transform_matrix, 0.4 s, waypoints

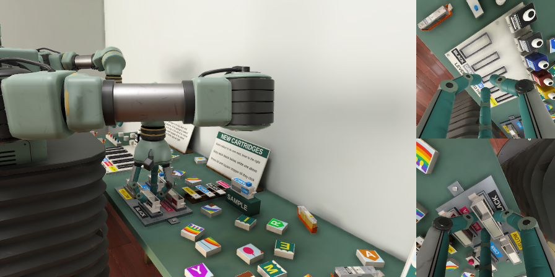R 334 -100 48, -1 0 -100, -50 87 1, 28, tips 0 -21 146, 20 11 147, -18 11 146. L 396 383 129, 0 0 -100, 100 -2 0, 17, tips 0 16 147, 14 -8 147, -14 -9 146. Base. Camera 42 -746 390, 56 79 -26, 82 -56 5
right matrix: -0.868 -0.496 -0.006 0.334 -0.496 0.868 0.003 -0.100 0.004 0.005 -1.000 0.048; gripper: 0.028; thumb: 0.000 -0.021 0.146; index: 0.020 0.011 0.147; middle: -0.018 0.011 0.146
left matrix: 0.015 1.000 0.002 0.396 1.000 -0.015 -0.001 0.383 -0.001 0.002 -1.000 0.129; gripper: 0.017; thumb: 0.000 0.016 0.147; index: 0.014 -0.008 0.147; middle: -0.014 -0.009 0.146
base: 0.000 0.000 0.000

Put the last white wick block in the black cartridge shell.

right matrix: -0.868 -0.497 -0.009 0.334 -0.497 0.868 0.004 -0.100 0.005 0.008 -1.000 0.038; gripper: 0.013; thumb: 0.000 -0.020 0.145; index: 0.016 0.009 0.145; middle: -0.016 0.009 0.145
left matrix: 0.015 1.000 0.002 0.395 1.000 -0.015 -0.001 0.382 -0.001 0.002 -1.000 0.129; index: 0.014 -0.008 0.146; middle: -0.014 -0.008 0.146
